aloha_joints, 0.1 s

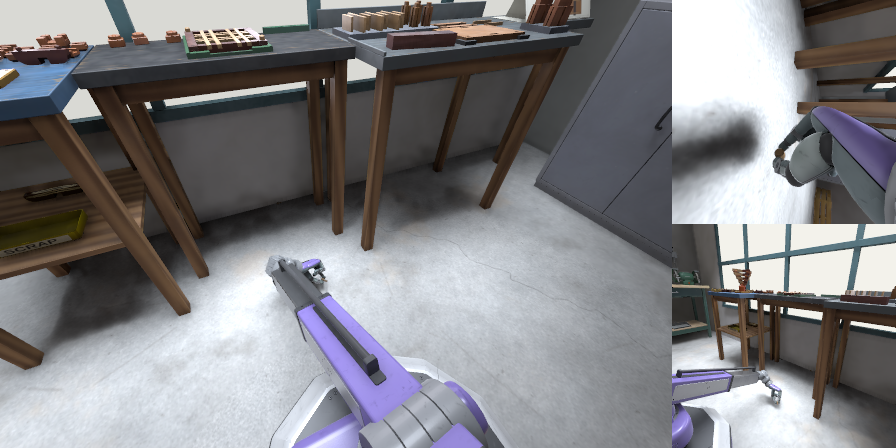R joints -7 65 234 -55 -78 57, 681 -87 50, -48 -47 -74, 70 -71 0, 0, tips 13 37 122, 16 63 122, 7 32 71, -8 29 65, -16 31 57. Torso joints 17. Base. Camera 32 137 1002, 67 -30 -68, -41 -91 0
[-0.121, 1.126, 0.234, -0.960, -1.364, 0.994, 0.00, 0.013, 0.037, 0.122, 0.016, 0.063, 0.122, 0.007, 0.032, 0.071, -0.008, 0.029, 0.065, -0.016, 0.031, 0.057, 0.017, 0.000, 0.000, 0.000]

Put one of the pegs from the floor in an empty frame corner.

[-0.121, 1.135, 0.231, -0.960, -1.370, 0.986, 0.00, 0.014, 0.046, 0.119, 0.017, 0.054, 0.120, 0.007, 0.032, 0.070, -0.009, 0.029, 0.063, -0.017, 0.030, 0.058, 0.017, 0.000, 0.000, 0.000]
